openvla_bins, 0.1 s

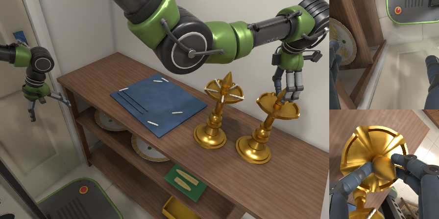R 369 -43 641, 11 90 42, 3 42 -91, 26, tips 0 -24 146, 12 18 146, -12 18 146. L -483 5 879, 7 68 73, -83 45 -33, 126, tips 0 75 145, 12 -74 147, -12 -74 147. Base. Camera 1466, 7 -74 -67

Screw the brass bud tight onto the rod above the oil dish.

128 128 129 132 158 159 21 128 128 128 128 128 128 128 128 128 128 128 128 128 128 128 255 128 128 128 128 128 128 128 128 128 128 128 128
